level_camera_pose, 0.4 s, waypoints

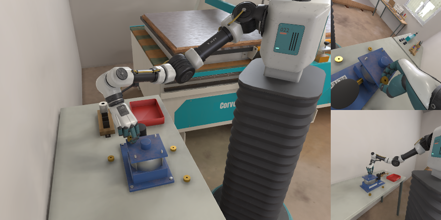R -135 614 784, 0 100 0, 60 0 -80, 17, tips 17 30 124, 24 61 125, 8 63 125, -10 43 56, -22 42 51. Base. Camera 754, 0 53 85, 100 1 0
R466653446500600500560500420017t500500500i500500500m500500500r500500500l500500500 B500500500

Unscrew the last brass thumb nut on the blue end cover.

R466653446500600500539500408027t500494500i500506500m500506500r501499501
